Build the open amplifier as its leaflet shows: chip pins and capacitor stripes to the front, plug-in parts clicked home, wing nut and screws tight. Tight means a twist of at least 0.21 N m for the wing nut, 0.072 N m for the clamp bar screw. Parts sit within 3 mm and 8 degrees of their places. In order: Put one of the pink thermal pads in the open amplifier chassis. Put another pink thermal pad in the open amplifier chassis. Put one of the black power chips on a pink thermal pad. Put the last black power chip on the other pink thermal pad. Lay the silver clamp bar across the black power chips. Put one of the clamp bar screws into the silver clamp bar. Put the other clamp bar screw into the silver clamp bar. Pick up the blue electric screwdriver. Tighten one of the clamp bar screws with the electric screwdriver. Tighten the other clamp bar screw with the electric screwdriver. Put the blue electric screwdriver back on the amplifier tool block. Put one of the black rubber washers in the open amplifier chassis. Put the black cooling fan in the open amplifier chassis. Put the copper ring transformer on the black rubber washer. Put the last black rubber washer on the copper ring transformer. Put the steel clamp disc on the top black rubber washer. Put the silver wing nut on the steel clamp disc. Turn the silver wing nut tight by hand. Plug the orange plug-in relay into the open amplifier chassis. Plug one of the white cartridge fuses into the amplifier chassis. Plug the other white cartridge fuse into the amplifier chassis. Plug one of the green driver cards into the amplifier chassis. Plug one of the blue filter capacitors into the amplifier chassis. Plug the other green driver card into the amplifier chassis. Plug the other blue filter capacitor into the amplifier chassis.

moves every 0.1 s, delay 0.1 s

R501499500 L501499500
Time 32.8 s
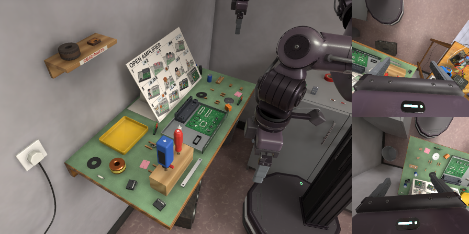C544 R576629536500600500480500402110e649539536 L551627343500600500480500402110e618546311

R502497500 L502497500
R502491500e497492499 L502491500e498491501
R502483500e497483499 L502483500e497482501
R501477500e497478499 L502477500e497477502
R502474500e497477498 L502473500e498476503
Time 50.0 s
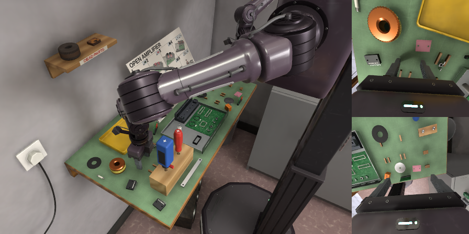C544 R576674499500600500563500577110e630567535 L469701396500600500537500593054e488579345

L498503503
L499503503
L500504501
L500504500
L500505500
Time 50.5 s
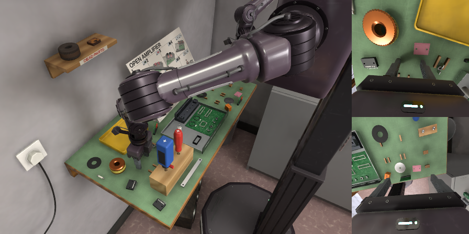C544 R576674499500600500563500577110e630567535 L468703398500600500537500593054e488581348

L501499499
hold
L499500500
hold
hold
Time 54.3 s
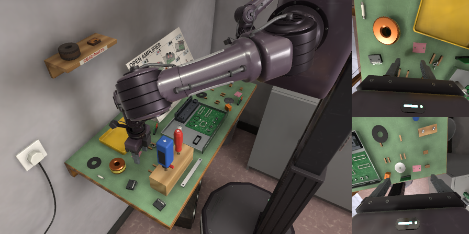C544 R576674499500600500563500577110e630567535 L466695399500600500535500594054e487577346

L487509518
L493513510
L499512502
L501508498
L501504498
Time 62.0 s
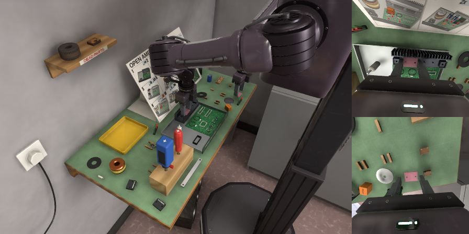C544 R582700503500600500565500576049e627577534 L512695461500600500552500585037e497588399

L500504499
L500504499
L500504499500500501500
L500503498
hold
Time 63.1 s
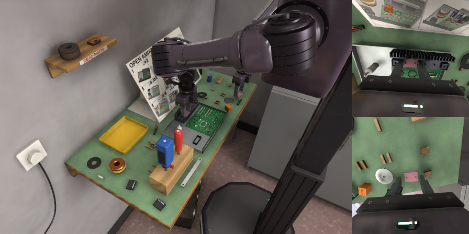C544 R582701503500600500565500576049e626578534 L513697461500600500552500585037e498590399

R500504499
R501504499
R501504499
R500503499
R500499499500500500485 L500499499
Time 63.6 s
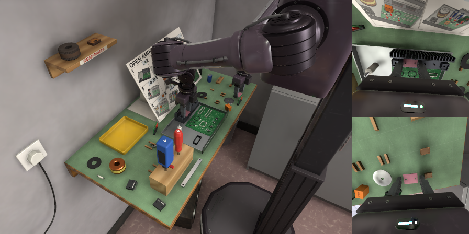C544 R583703503500600500565500576049e625579534 L513697461500600500552500585037e498590399

hold
hold
hold
hold
hold
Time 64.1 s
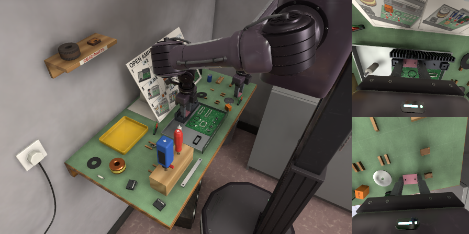C544 R582703503500600500565500576038e625579534 L513697461500600500552500585037e498590399

R501491499500500500495 L500499498500500500514
R501483499 L500499498500500500503
R498480497501499500500
R494479495
R489479493500499500500 L499500496
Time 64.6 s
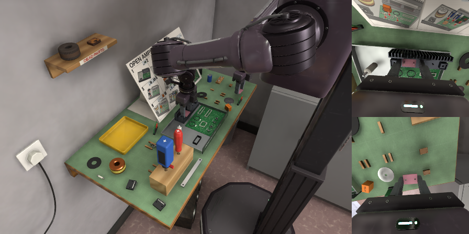C544 R582696503500600501564500577038e628576534 L513697462500600500552500585043e498590399

R484480490 L500497498
R476484486500498500500 L501487499
R469490483500497500500 L501476499
R465494481500497499500 L497471492500499500500
R464496480500497499500e454507497 L491472482500498500500
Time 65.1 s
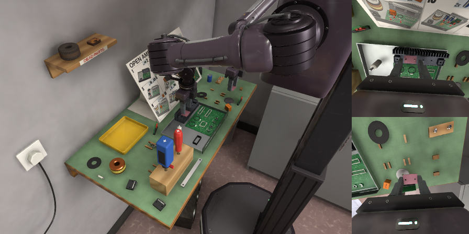C544 R569688497500600500561500579038e620576535 L512690461500600500552500585040e496587398

R463497479500497500500e454506493 L482480465500497500500
R463498479501497500500 L474489450500496500500
R463499479501497501500 L470495443500495500500
R464500479500497501500 L470499442500494499512
R464499480500497500500 L470499443500494500500
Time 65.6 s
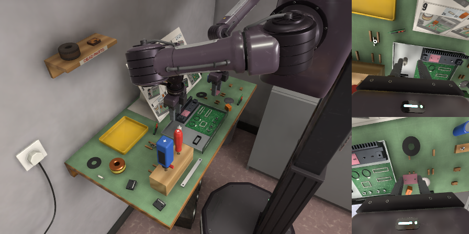C544 R548688486500600501557499582038e596580531 L499683438499600500545500589040e487580377

R465500481500498500500 L470499443500494500500
R466500481500498501500 L470500443500493500500e503487451
R467501482500498501500 L470500443499493500500
R471502485500498500500 L470499444500494500500
R477504487 L470499443500494500500
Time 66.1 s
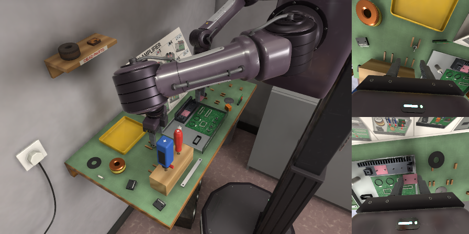C544 R528688477500600501553500585038e578584522 L481683408500600500534500594052e486574347

R482506490 L470500443500494500500
R487507493 L471501445500495500500
R492509496 L474505449499496500500
R496511499 L477511456499497500500
R499507500 L483520468500498500500
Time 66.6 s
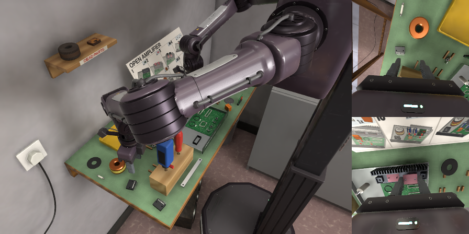C544 R520692472500600501553499585038e570587515 L464685378500600500525500597052e494571327

L490526480e496508508
L496525492
L499518499
L502511501
L502504501
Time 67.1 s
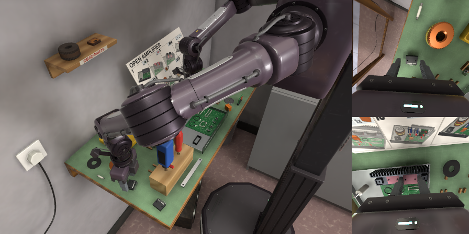C544 R519694472500600500553500585038e569588514 L459697370501600500524500597052e494575329

L502501500
hold
hold
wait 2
L502498501
R502500501 L502497502
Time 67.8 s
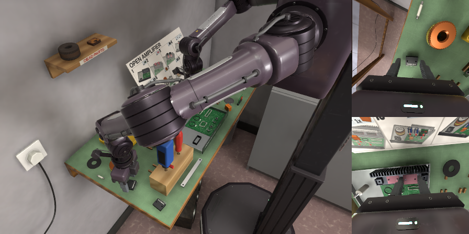C544 R519694472500600500553500585038e569588514 L459698370500600500524500597052e493575329

hold
hold
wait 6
R502500500
R503502500
R503503500
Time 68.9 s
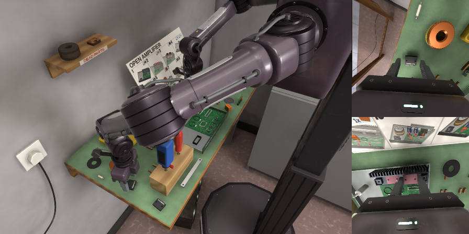C544 R520694472500600500553500585038e569588514 L459697371500600500524500597052e493575329

R502504501
R501504501
R501503500
R502503500
R502504500
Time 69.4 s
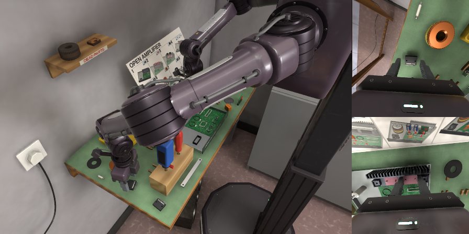C544 R520696473500600500553500585038e569589513 L459697371500600500524500597052e493575329

R501503500
hold
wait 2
R501500500
hold
hold
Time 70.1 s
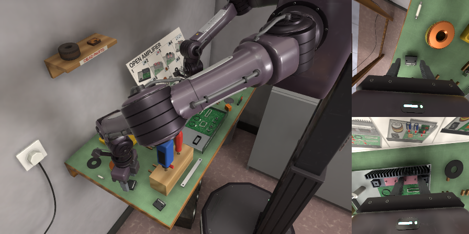C544 R520697473500600500552500585038e570590513 L459697371500600500524500597052e493575329

hold
R501499500
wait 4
R502499501500500500514 L504504501500499501500
R502500501500500500503 L506510502500498501500
L505511501
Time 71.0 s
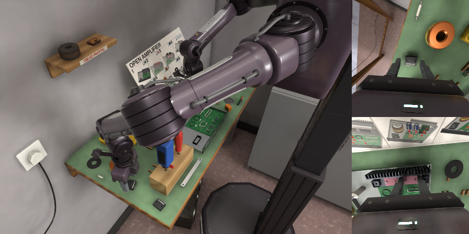C544 R520697473500600501553499585038e569590513 L459698371500600500523500597052e494576329

L502509501
L501505500
L501501501
hold
L502499500500500500478
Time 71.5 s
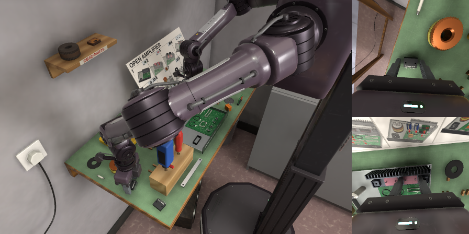C544 R520697472500600500553500585041e569590513 L460703371500600500522500598052e493578331

hold
L501499500
hold
hold
hold
L501498500500500500492
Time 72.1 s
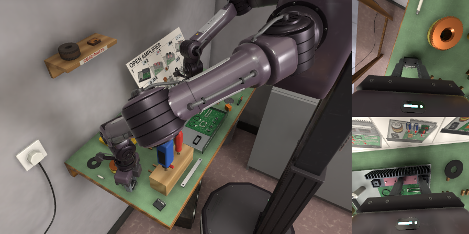C544 R520697473500600500553500585041e570590513 L460703371500600500522500598035e493578331

hold
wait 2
R501488500 L501487500
R502477502 L502474500
R509473512 L505466506499502500500
R518477524 L510464514499503500500
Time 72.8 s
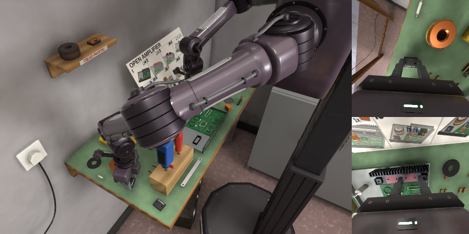C544 R520692473500600500553500585041e570587515 L460697371500600501522499598035e494575328

R526487538 L516468527500503500500
R532497548499499500500 L522478538500504500500
R534501552 L527488548499505500500e486500524
R534501552 L530494554499506500500e482503535
R535500552 L531498555500507499500e483507540
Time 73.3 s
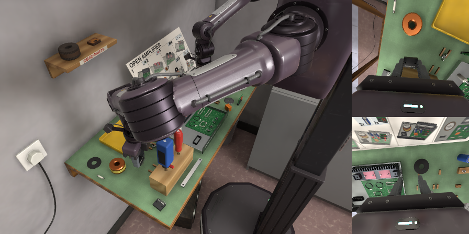C544 R534686493500600500552500585041e589580529 L470683387499600500529500596035e492571330

R535499551 L531500555500507499500e485509543
R533499548 L532500554500506500500e487509547
R530499545 L532500554500506500500
R526500538 L531499555501507500500
R521502530 L531499554501507500500
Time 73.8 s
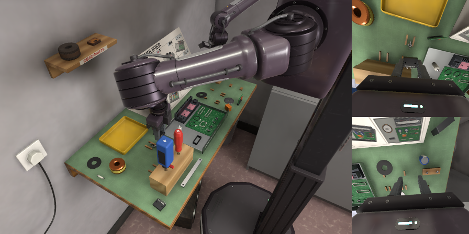C544 R553686521500600500552500586041e613574535 L487683418500600499541501591035e485576354

R514506520 L531500554500506500500
R508508510 L530500553500505500500
R503506503 L529501552501504500500
R501501500501500500500 L528504548501503500500
L524510540500502501500
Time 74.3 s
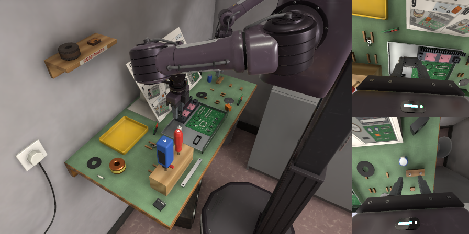C544 R560690531500600500552500586041e619574535 L505684448500600500550500587035e489582383

L518515530
L510519516
L502519504501500500500e508507510
L499512498
hold
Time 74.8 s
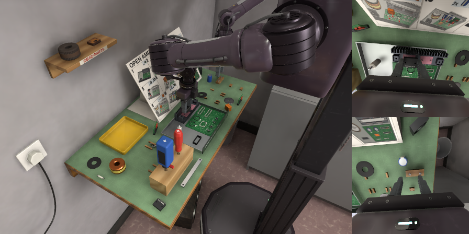C544 R560690531500600500552500586041e619574535 L513693462499600499552501586035e497588399

hold
hold
hold
L501499499
R500499498 L500499498
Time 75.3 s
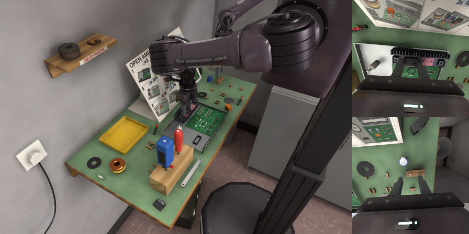C544 R560689531500600500552500586041e619574535 L513693462499600500552500586035e497588399

R499499497 L500500497
L500500497
hold
hold
hold
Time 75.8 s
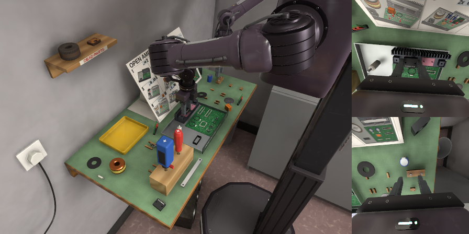C544 R559690530500600500552500586041e618574535 L513694461499600500552500586035e497588399

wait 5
L500500498
L500502498
L500503497
L500503498
L500504498
L501504499
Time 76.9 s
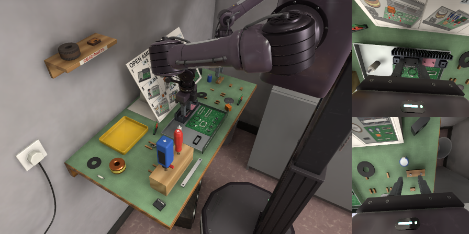C544 R559690530500600500552500586041e618574535 L513695461499600500552500586035e497589399

L500503499
hold
hold
L500500498500500500515
L500500498500500500504
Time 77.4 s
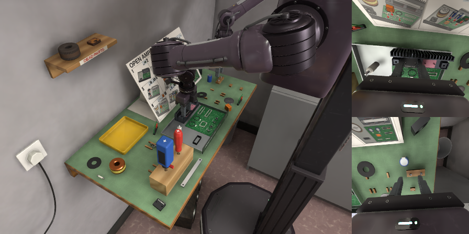C544 R559689530500600500552500586041e618574535 L513696461500600500552500586035e498589399

L500494499
L501483500500499500500
R501498498 L497473493500497500500
L489471479500494500500
L479474465500489500500
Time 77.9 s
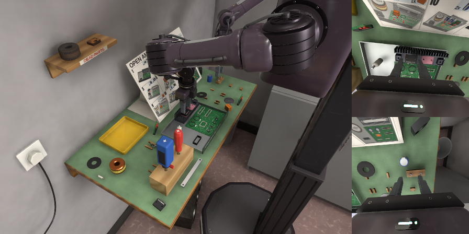C544 R560689530500600500552500586041e619574535 L512688460500600500549500587039e495586397

L471479453500486500500
L467485447500483500500
L466490445500481500500
L466494445500480500500
L466499446500479500500e500491451
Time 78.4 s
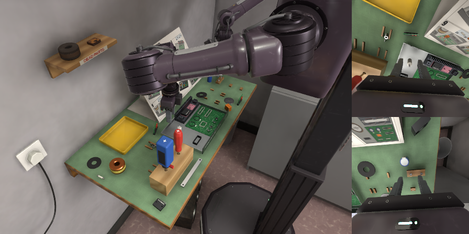C544 R559689530500600500552500586041e619574535 L494679433499600500520500598039e486580370

L466503445499477499513
L465505445499477499500
L464505446500477500500
L464505446500477501500
L466505447500478501500
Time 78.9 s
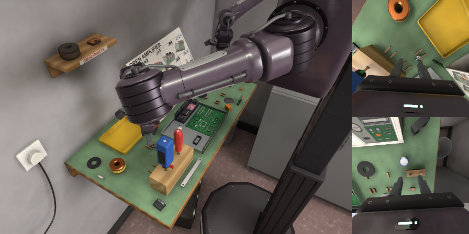C544 R559689530500600500552500586041e619574535 L473681404500600500477500597040e488577343

L469504450500479500500
L477505453500481500500
L489507454500484500500e510495480
L505510453500485500500
L522511456500485501500
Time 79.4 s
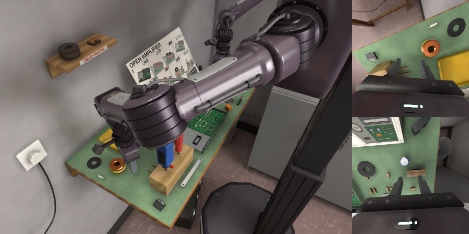C544 R559689530500600500552500586041e619574535 L460685378500600500443500583052e494575328

L536513459500485501500
L543513463500485500500
L543513467500487500500
L536513473500491500500
L527512479500495500500
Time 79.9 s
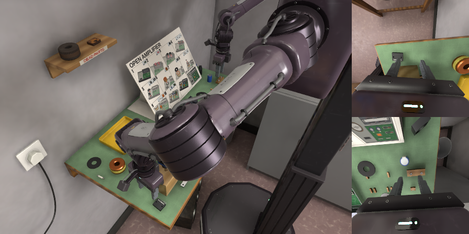C544 R560689530500600500552500586041e619574535 L480693357499600500424500565052e507572311

L518511486
L511509492
L505506497
L502503499
hold
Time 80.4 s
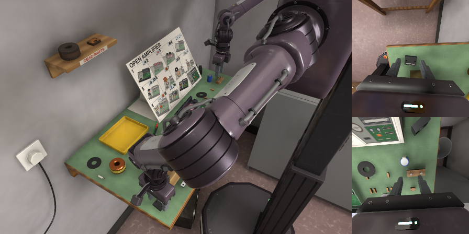C544 R559689530500600500552500586041e618574535 L486698351500600500422500562052e510571307

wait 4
L500499501
hold
hold
hold
L502505502
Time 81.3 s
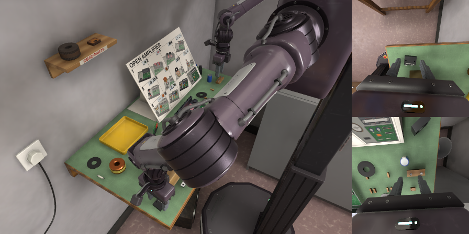C544 R559689530500600500552500586041e618574535 L486698351500600500422500562052e510572308

L503510503500501500500
L502510502
L501508500
L501505500
hold
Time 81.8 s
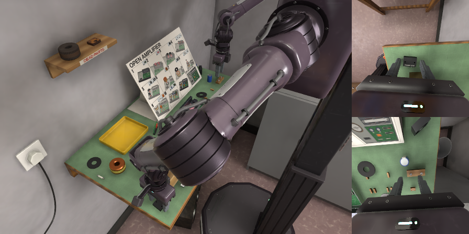C544 R559689530500600500552500586041e618574535 L486702352500600500423500563052e508574310

hold
L501499499500500500478
hold
hold
hold
hold
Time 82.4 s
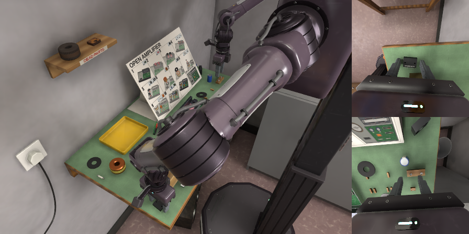C544 R559689530500600500552500586041e618574535 L486703352500600500423500563049e508574310

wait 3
L501499500500500500492
hold
hold
L497492503
L489484506
L474483514
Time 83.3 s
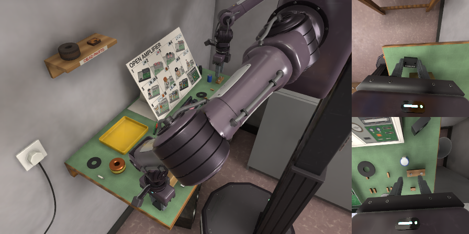C544 R559689530500600500552500586041e618574535 L486701353500600500423500563035e508574310

L462485522e481504519
L454486527e475506527
L453487529e475506530
L463487533
L477487538
